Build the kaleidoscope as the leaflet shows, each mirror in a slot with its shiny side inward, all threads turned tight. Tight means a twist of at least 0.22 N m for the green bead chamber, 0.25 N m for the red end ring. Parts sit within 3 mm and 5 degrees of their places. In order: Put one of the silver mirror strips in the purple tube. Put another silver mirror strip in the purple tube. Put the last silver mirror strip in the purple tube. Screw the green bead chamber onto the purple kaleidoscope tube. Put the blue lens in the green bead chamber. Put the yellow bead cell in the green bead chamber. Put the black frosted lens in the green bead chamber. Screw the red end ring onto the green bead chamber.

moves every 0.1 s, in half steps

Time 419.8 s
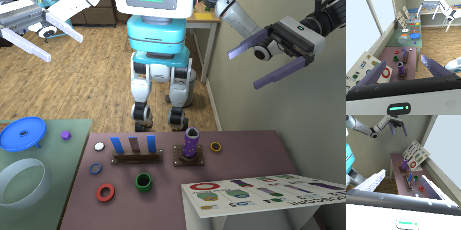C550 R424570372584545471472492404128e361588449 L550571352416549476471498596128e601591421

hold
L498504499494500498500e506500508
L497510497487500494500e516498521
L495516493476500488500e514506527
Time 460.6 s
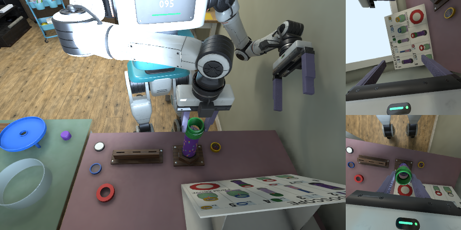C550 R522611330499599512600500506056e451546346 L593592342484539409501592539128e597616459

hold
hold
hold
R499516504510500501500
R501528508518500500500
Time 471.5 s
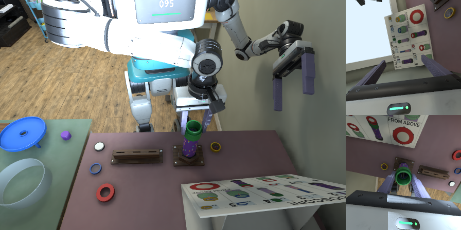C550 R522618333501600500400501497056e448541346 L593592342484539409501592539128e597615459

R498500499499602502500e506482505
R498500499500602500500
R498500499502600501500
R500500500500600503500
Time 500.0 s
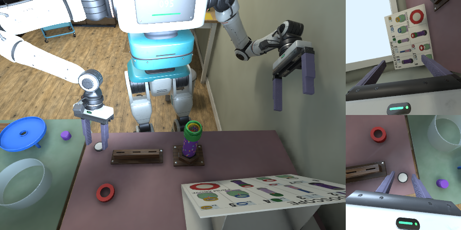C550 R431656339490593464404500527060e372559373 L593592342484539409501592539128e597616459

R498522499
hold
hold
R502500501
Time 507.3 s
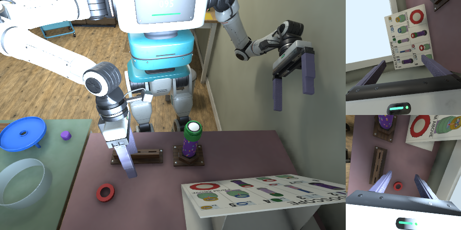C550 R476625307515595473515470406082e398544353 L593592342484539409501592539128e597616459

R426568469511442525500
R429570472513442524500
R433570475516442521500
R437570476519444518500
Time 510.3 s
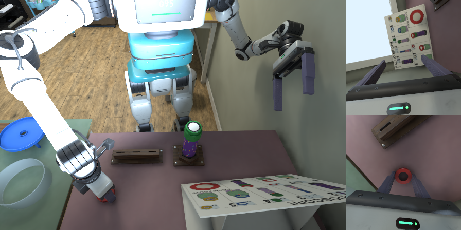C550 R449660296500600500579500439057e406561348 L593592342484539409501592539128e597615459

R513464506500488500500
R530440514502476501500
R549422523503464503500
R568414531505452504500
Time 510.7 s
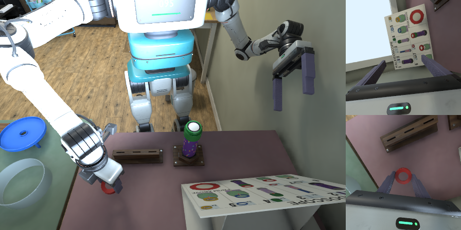C550 R458646299499600500591501458057e406555348 L593592342484539409501592539128e597615459

R580416539506446502500
R587420542506444502500
R589424543506444502500
R592428543507446501500e564462489
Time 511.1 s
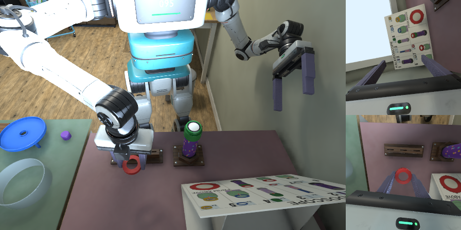C550 R477628309496600503600504499057e415547346 L593592342484539409501592539128e597615459

R596430544507446501500
R598432545507444501500
R598438545507444501500
R602446547507446498500
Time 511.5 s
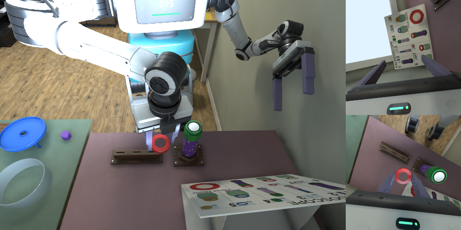C550 R498614319493600506591504541057e432541345 L593592342484539409501592540128e597616459

R604452548507448498500
R602462547506452500500
R595472543506460500500
R570486532504474498500
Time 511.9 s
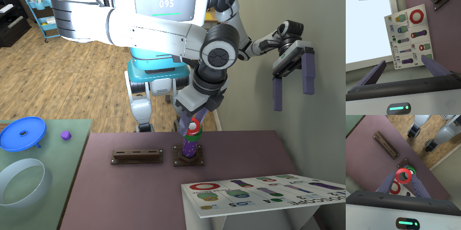C550 R520606329491599508572501569057e453539348 L593592342484539409501592540128e597616459

R544494522501486498500
R521498510
hold
hold
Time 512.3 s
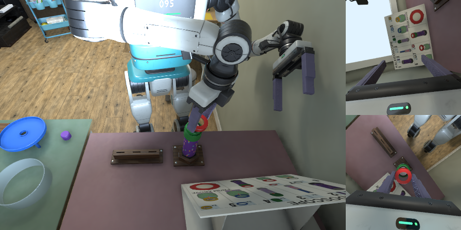C550 R524605331491599508570500572057e458539350 L593592342484539409501592539128e597616459

hold
hold
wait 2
R496516502508500506500
R492528506512500513500
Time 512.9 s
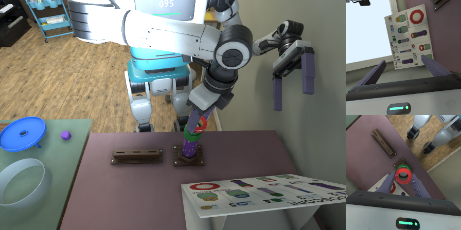C550 R523608332488599512570500572057e460540350 L593592342484539409501592539128e597616459

R495526506508500509500
R499516502
R496508502500500500500
R495506503
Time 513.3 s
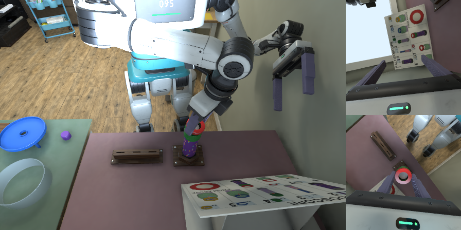C550 R522611332485598514570500572057e462543350 L593592342484539409501592539128e597616459

R496504505497500497500
R497502503494500495500
R499502502491500489500
R498502499487500484500e453482487
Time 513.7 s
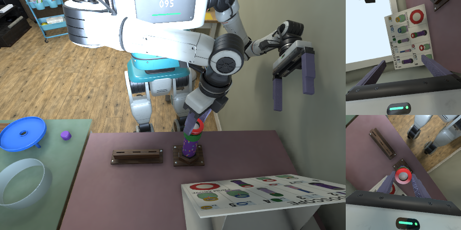C550 R522612333489599510570501572057e457542348 L593592342484539409501592539128e597616459

R498500499486500483500
R500500500486500486500
R502502501492500491500
R502504501
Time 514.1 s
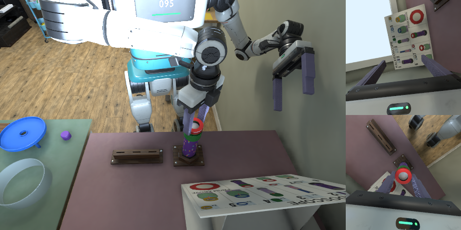C550 R522612333500600500570500572057e448539347 L593592342484539409501592539128e597616459

R501504498
hold
hold
R500502500500544500500
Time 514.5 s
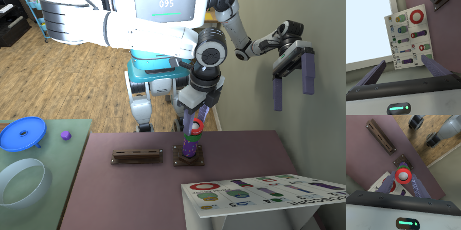C550 R522612333500600500570500572057e448539347 L593592342484539409501592539128e597616459

R500502500500588500500
R500502500500602500500
R500502500500602500500
R500502500500602500500e502484504
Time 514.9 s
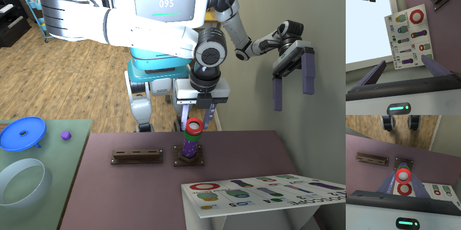C550 R522613333500600500600500508057e448538347 L593592342484539409501592539128e597616459

R500502500500604500500
R500502500500604500500
R500502500500602500500
R500502500500602500500
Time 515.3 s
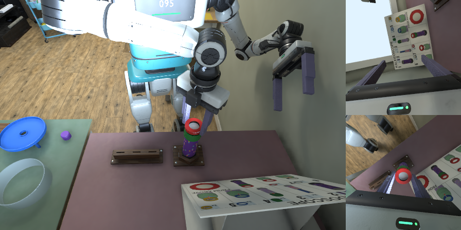C550 R522613333500600500570500428057e449535348 L593592342484539409501592539128e597615459

R500502500500604500500e505482507
R500502500500604500500
R500502500500602500500
R500502500500602500500
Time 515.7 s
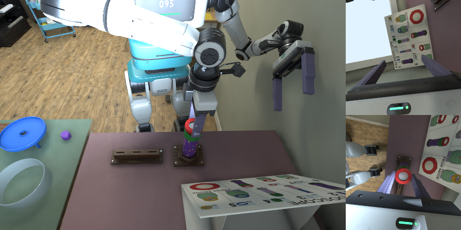C550 R522613333500600500498500400057e450531349 L593592342484539409501592539128e597616459

R500502500500604500500
R500502500500604500500
R500502500500602500500e509478511
R500502500500602500500
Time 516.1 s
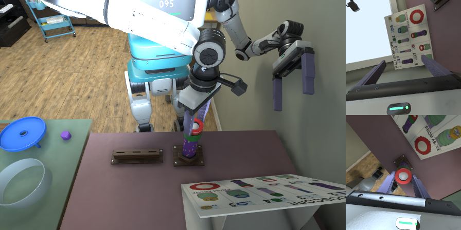C550 R522613333500600500435500424057e451527351 L593592342484539409501592539128e597616459

R500502500500604500500
R500502500500604500500
R500502500500602500500
R500502500500602500500
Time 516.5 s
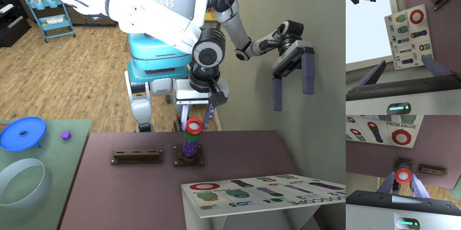C550 R522613333500600500400500502057e453523353 L593592342484539409501592539128e597616459

R500502500500602500500
R500502500500604500500e517476517
R500502500500604500500
R500502500500602500500
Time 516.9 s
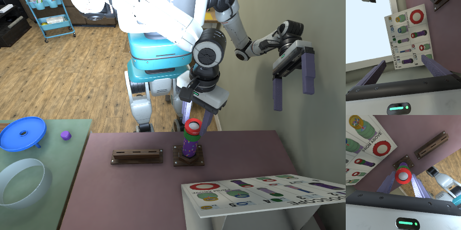C550 R522613333500600500425500566057e456518357 L593592342484539409501592539128e597616459

R501502498500596500500e506494505
R501502498500560500500
hold
R500502500500502500500
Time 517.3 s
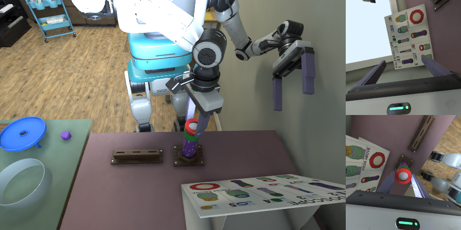C550 R522613333500600500462500592057e457517358 L593592342484539409501592539128e597616459

hold
R500502500500500500512
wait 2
R501502498500498500500
hold
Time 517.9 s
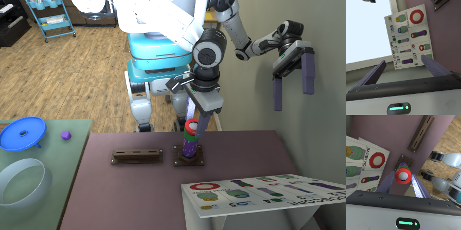C550 R522613333500600500462500593069e457517358 L593592342484539409501592539128e597616459

hold
R500498500500492500500
R500498500500454500500
R500500500500414500500
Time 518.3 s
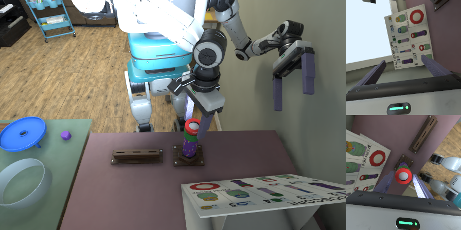C550 R522613333500600500448500586069e456518357 L593592342484539409501592539128e597616459

R500500500500396500500
R500500500500394500500
R500500500500394500500
R500500500500394500500
